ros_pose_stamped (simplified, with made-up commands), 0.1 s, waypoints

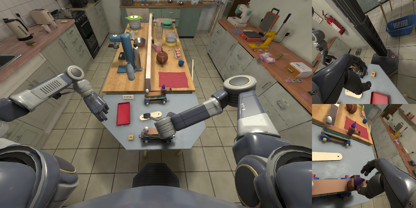R 370 -75 211, 0 0 -100, 88 -47 0, 38, tips 15 21 125, 24 73 126, 7 73 125, -10 40 66, -22 39 60. L 389 305 282, 0 0 -100, 74 67 0, 35, tips 15 -21 124, 24 -72 125, 6 -72 125, -10 -40 66, -22 -39 60. Base. Head 0 54. Camera 107 1 793, 58 0 -82, 0 -100 0
right_pose: {position: {x: 0.3698, y: -0.0746, z: 0.2114}, orientation: {x: 0.858, y: 0.514, z: -0.001, w: 0.001}}
right_gripper: {position: 0.0375}
right_thumb: {thumb_x: 0.0153, thumb_y: 0.0205, thumb_z: 0.1246}
right_index: {index_x: 0.0235, index_y: 0.0730, index_z: 0.1257}
right_middle: {middle_x: 0.0065, middle_y: 0.0731, middle_z: 0.1254}
right_ring: {ring_x: -0.0097, ring_y: 0.0403, ring_z: 0.0663}
right_little: {little_x: -0.0216, little_y: 0.0391, little_z: 0.0596}
left_pose: {position: {x: 0.3895, y: 0.3050, z: 0.2820}, orientation: {x: -0.403, y: -0.915, z: 0.001, w: 0.000}}
left_gripper: {position: 0.0354}
left_thumb: {thumb_x: 0.0153, thumb_y: -0.0214, thumb_z: 0.1241}
left_index: {index_x: 0.0236, index_y: -0.0715, index_z: 0.1252}
left_middle: {middle_x: 0.0058, middle_y: -0.0721, middle_z: 0.1249}
left_ring: {ring_x: -0.0099, ring_y: -0.0401, ring_z: 0.0661}
left_little: {little_x: -0.0216, little_y: -0.0393, little_z: 0.0597}
base: {forward: 0.0000, left: 0.0000, turn_left: 0.000}
head: {pan: -0.001, tilt: 0.951}

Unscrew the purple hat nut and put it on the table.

right_pose: {position: {x: 0.3692, y: -0.0747, z: 0.1909}, orientation: {x: 0.858, y: 0.513, z: 0.000, w: -0.001}}
right_gripper: {position: 0.0379}
right_thumb: {thumb_x: 0.0154, thumb_y: 0.0203, thumb_z: 0.1246}
right_index: {index_x: 0.0235, index_y: 0.0732, index_z: 0.1257}
right_middle: {middle_x: 0.0065, middle_y: 0.0735, middle_z: 0.1260}
right_ring: {ring_x: -0.0097, ring_y: 0.0404, ring_z: 0.0664}
right_little: {little_x: -0.0214, little_y: 0.0391, little_z: 0.0603}
left_pose: {position: {x: 0.3898, y: 0.3051, z: 0.2819}, orientation: {x: -0.407, y: -0.913, z: -0.003, w: -0.001}}
left_gripper: {position: 0.0358}
left_thumb: {thumb_x: 0.0153, thumb_y: -0.0218, thumb_z: 0.1236}
left_index: {index_x: 0.0236, index_y: -0.0717, index_z: 0.1253}
left_middle: {middle_x: 0.0058, middle_y: -0.0723, middle_z: 0.1250}
left_ring: {ring_x: -0.0100, ring_y: -0.0402, ring_z: 0.0668}
left_little: {little_x: -0.0212, little_y: -0.0392, little_z: 0.0581}
base: {forward: -0.0002, left: -0.0002, turn_left: 0.000}
head: {pan: -0.002, tilt: 0.949}
